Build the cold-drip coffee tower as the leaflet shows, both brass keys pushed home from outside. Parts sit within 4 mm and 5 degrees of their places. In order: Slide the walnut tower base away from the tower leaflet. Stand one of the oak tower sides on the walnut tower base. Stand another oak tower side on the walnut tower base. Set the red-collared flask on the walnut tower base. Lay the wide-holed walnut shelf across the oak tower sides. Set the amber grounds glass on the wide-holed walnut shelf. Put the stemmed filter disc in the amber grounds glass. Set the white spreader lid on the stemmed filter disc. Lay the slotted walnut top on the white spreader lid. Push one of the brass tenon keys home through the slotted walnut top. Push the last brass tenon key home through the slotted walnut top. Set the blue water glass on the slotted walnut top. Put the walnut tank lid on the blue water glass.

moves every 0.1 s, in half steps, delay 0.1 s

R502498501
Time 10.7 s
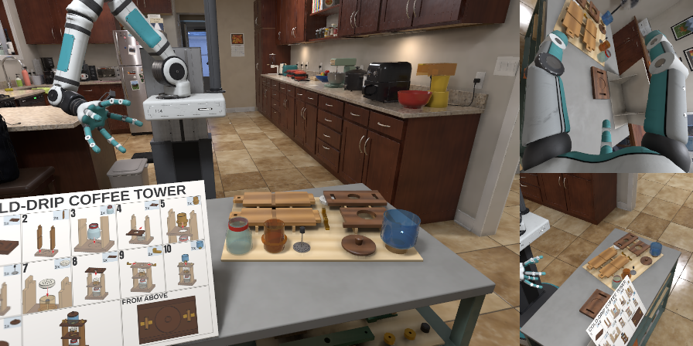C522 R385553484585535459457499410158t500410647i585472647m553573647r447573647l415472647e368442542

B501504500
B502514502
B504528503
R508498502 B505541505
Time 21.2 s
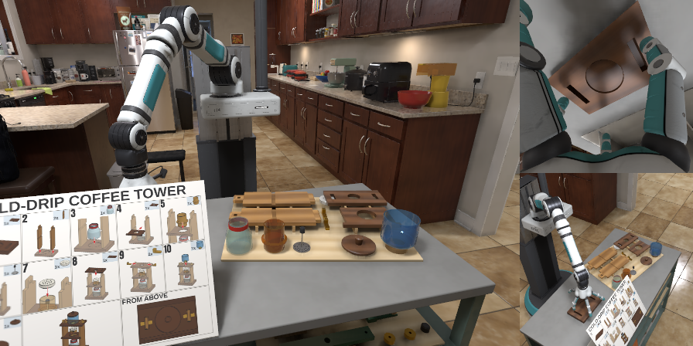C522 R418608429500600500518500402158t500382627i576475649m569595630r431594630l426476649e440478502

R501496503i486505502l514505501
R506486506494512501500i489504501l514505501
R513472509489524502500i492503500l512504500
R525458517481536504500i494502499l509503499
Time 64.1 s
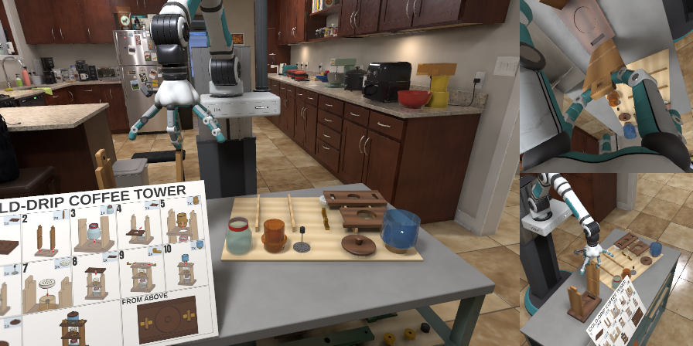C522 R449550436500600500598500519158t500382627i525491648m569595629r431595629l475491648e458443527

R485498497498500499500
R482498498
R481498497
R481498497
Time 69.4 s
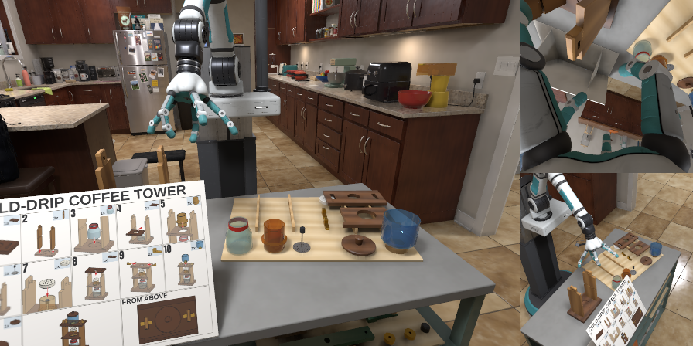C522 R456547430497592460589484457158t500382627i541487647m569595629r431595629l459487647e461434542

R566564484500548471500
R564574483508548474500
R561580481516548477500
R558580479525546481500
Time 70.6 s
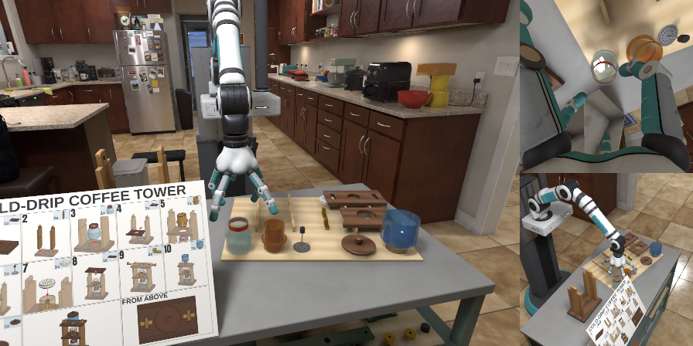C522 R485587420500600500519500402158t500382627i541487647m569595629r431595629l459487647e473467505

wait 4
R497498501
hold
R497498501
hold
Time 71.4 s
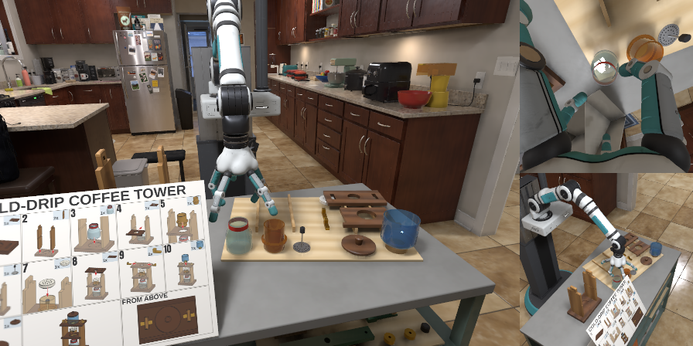C522 R484587420499600500519500402158t500382627i541487647m569595629r431595629l459487647e473468504

hold
Rt500501502i492503500m500499501r500499501
Rt500514512i494502502m493491509r506491509
Rt500519515i490503499m492490509r507490509
Rt500520514i487504496m492490509r508490509
Rt500521511i487504496m492489508r508489508
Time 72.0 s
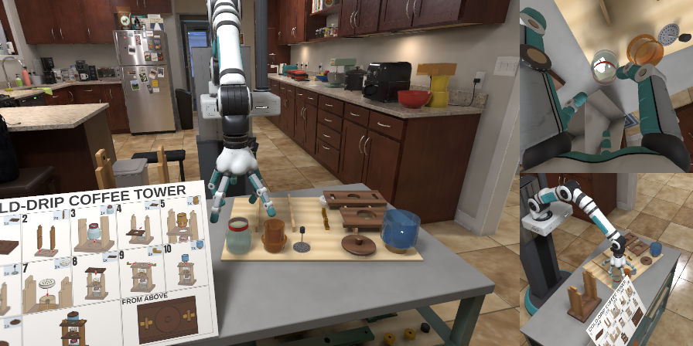C522 R484587420499600500519500402158t500394637i534489648m564588636r436589636l459487647e473468504

Rt500522509i488504495m492489507r508489507
Rt500519507i488504494m492488507r508488507
Rt500514504i488504494m492488506r508488506
Rt500510501i489504493m492488505r509488505
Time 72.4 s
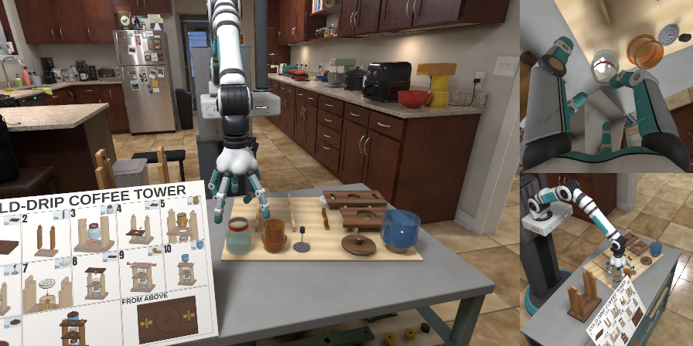C522 R484587420499600500519500402158t500420650i518494642m555575645r445576645l459487647e473468504

Rt500507500i489504492m491488504r509488504
Rt500507500i490503492m491488504r509488504
Rt500509500i490503492m492489503r508488503
Rt500510499i491503491m494491501r507491501l508503500
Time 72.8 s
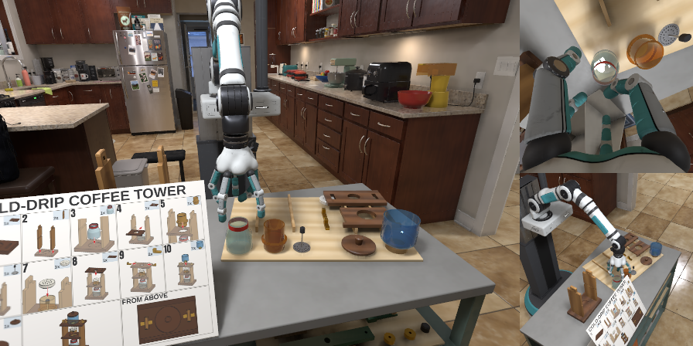C522 R484587420499600500519500402130t500432652i505499633m544561651r456561651l459487647e473468504

Rt500509498i491503491l506502502
Rt500508498i492503491m497496500r503496500l510503499
Rt500509497i492502490m497496499r503496499l511504497
Rt500509496i493502489m497496499r503496499l512504496
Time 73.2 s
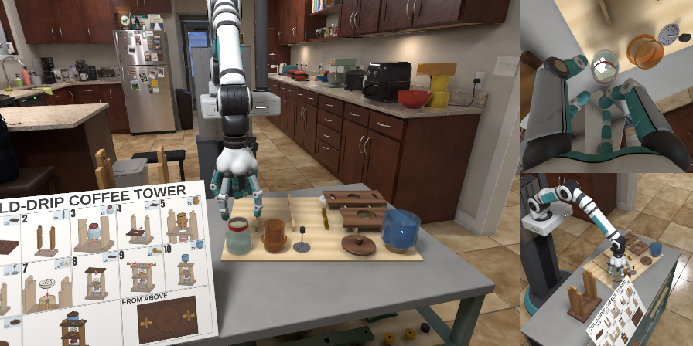C522 R484587420499600500519500402107t500444650i494502622m538552652r463552652l466489648e473468504

Rt500506497i493502489m497496499r503496499l510503497
Ri494502489m497496499r503496499l509503497
Ri495502489m497496499r503496499l509503497
Ri495502489m497496499r503496499l509503498
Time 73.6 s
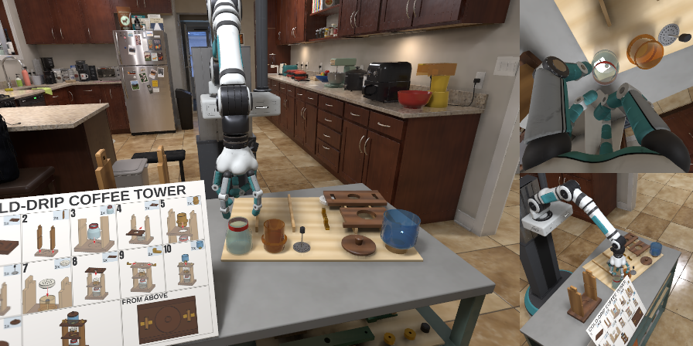C522 R484587420499600500519500402092t500453646i485505609m534547651r466547650l479493644e473468504

Ri496501489m497496498r502496498l508503497
Ri498501491m497497498r502497498l509503496
Rm497497498r502497498l509503495
Rm497497498r503497498l508503496
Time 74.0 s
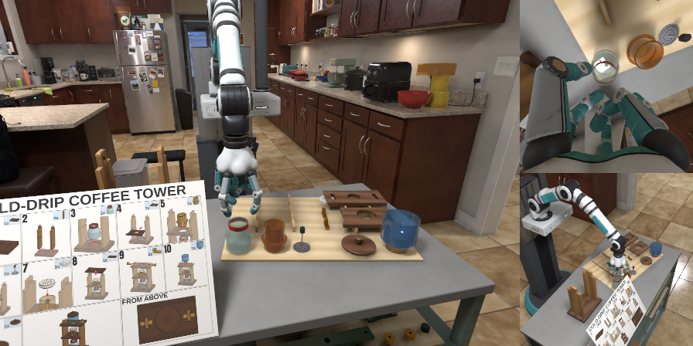C522 R484587420499600500519500402083t500453646i480506595m530541649r470541648l490497640e473468504

R499502502l508502496
R498520503498500499500l508502496
R495540504l508502496
R494550506l508503495
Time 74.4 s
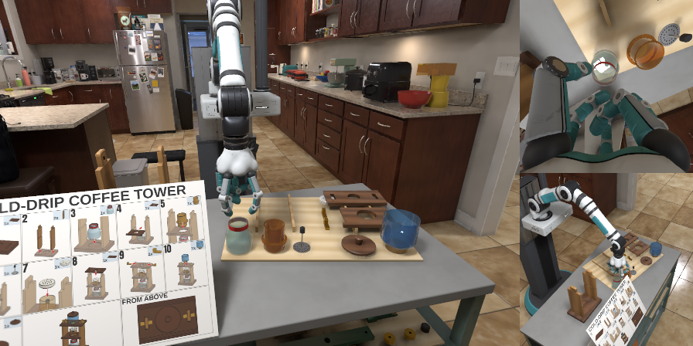C522 R484589420500600500519500402078t500453646i481507593m527538647r472539647l500500635e473469504

R496548502l508503495
R498542503l506502496
R498536503
R498522503
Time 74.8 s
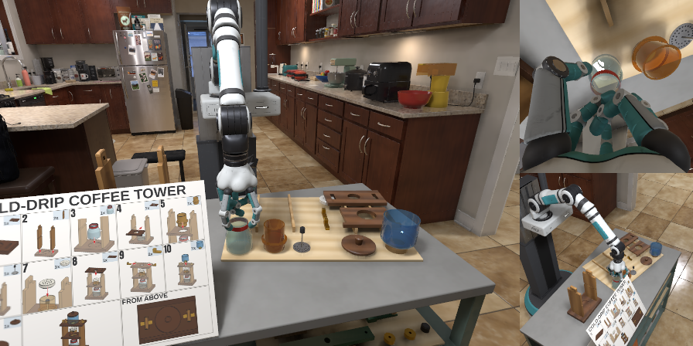C522 R484599420500600500519500402078t500453646i481507593m527538647r473538647l509503630e473474501

hold
hold
hold
Rt500512502m496494502r504494502
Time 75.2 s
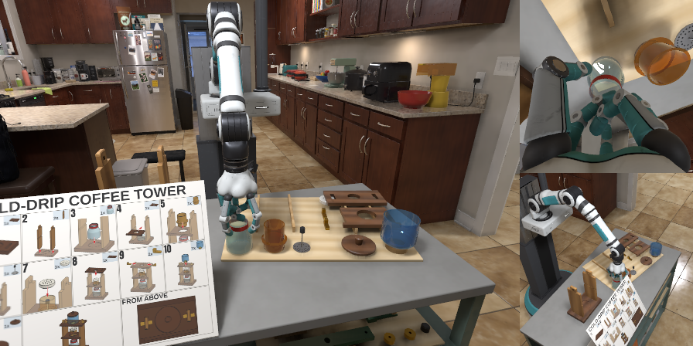C522 R484602421500600500519500402078t500453646i481507593m527538647r473538647l510503628e474476500

hold
Rt500513500m496493501r504494501
Rt500509499m494492499r506492499
Rt500506499m494491499r506491499
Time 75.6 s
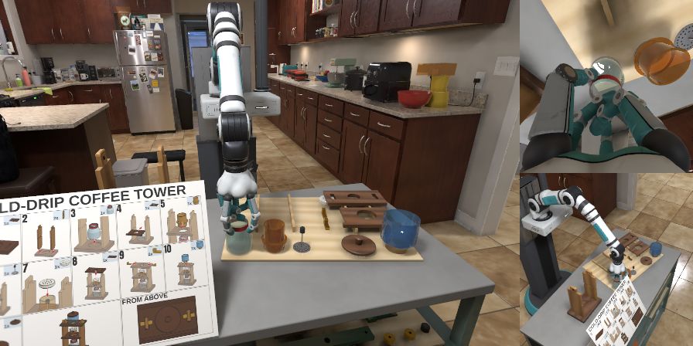C522 R484602420500600500519500402059t500467647i481507593m523532648r477532648l510503628e474476500

Rt500505499m494492499r506492499
Rt500505499r505493499
Rt500507498m495494498r507490497
R499498502t500509496m493492496r508489495
Rt500510494m492491495r508489495
Rt500512493m492490495r508489495
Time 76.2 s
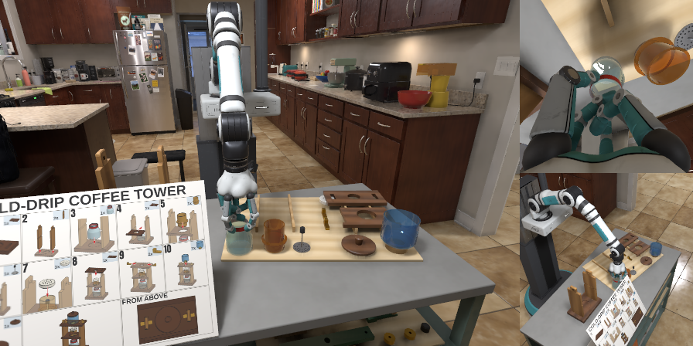C522 R484602420500600500519500402046t500470647i481507593m519525648r481526648l510503628e474476500

Rt500514493m491490495
Rt500516493
R499492502
R499488502
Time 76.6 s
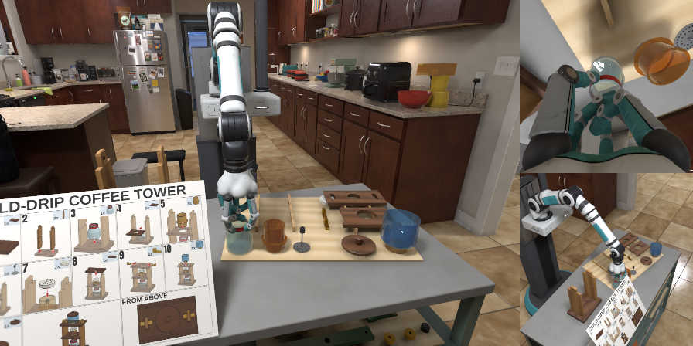C522 R484602420500600500519500402046t500470646i481507593m518525647r481526648l510503628e474476500

R499478502
R499470502
R497466501
R498470503501500498500
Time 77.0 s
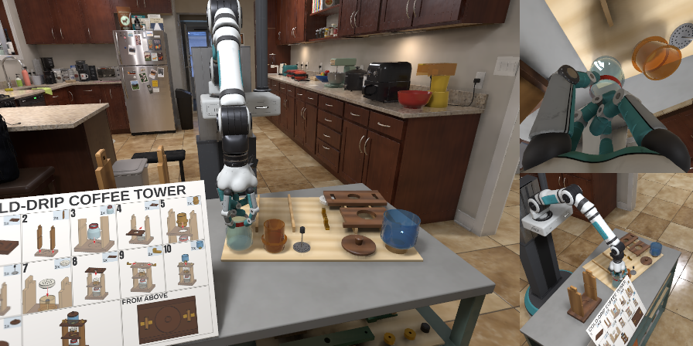C522 R484598420500600499519499402046t500471646i481507593m518525647r481526648l510503628e473473501

R499480502
hold
R497498501
hold
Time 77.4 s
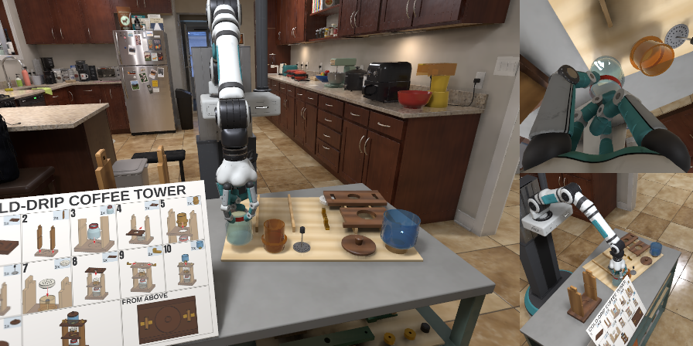C522 R484595420501600500519500402046t500471646i481507593m518525647r481526648l510503628e473471502

R494496506
R483490522
R468482541
R451478561
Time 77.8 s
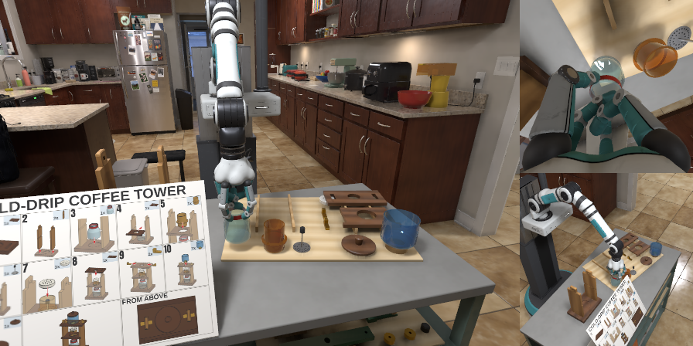C522 R482594423500600500519500402046t500471646i481507593m518525647r481526648l510503628e472470503

R439480580
R432482587
R432484590
R434488588
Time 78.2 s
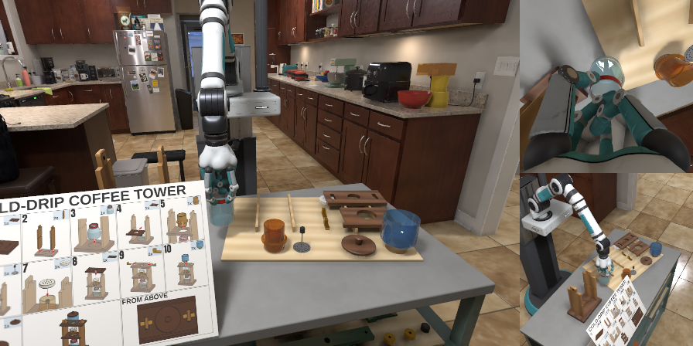C522 R469590439501600499519499402046t500471646i481507593m518525647r481526648l510503628e467457511

R432488590499500502500
R429488587
R427488583
R419490573
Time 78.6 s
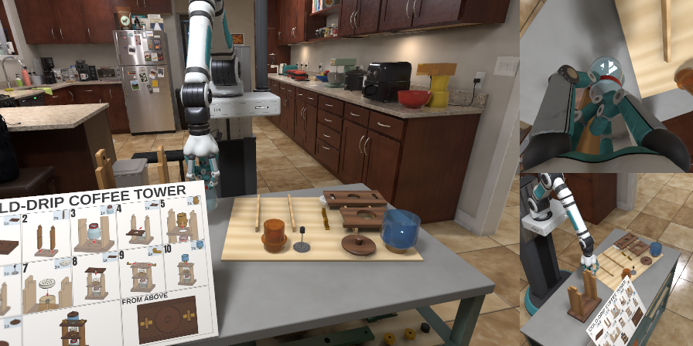C522 R454588458500600498519498402046t500471646i481507593m518525647r481526648l510503628e460447522

R409490559
R399492536
R394492511501500503500
R391494490
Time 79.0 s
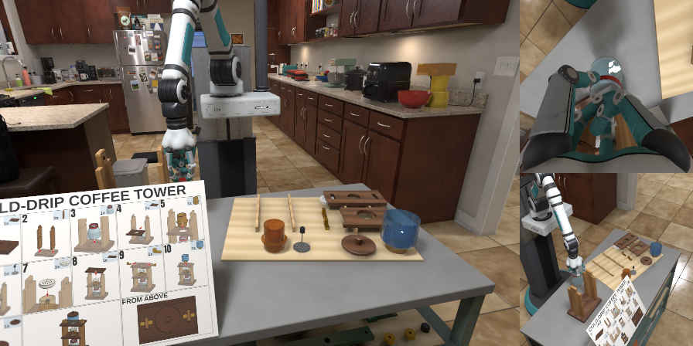C522 R435586468500600498519498402046t500471646i481507593m518525647r481526648l510503628e451443528

R395494473
R413498461
R437502450
R471508439
